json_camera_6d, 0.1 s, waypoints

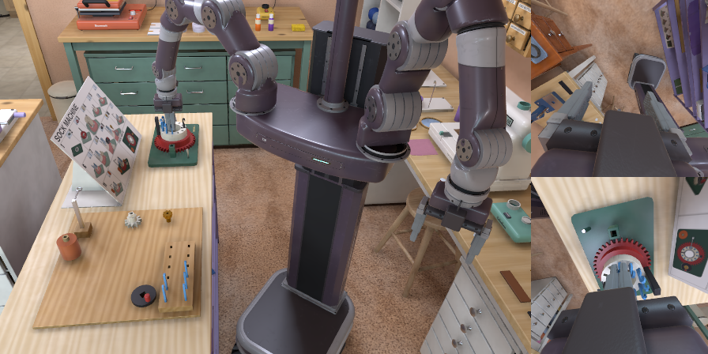R -348 -189 1523, -3 78 62, -100 3 -9, 4. L 342 129 795, -3 79 62, -85 -35 40, 94. Base. Camera 1738, 3 -79 -62
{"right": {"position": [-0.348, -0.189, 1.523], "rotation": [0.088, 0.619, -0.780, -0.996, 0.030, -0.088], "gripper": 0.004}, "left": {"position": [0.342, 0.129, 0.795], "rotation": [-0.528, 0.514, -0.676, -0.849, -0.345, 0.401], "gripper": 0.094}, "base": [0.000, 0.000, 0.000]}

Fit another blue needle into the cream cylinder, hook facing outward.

{"right": {"position": [-0.348, -0.189, 1.523], "rotation": [0.078, 0.620, -0.780, -0.996, 0.024, -0.080], "gripper": 0.014}, "left": {"position": [0.343, 0.129, 0.795], "rotation": [-0.528, 0.514, -0.676, -0.849, -0.346, 0.400], "gripper": 0.094}, "base": [0.000, 0.000, 0.001]}
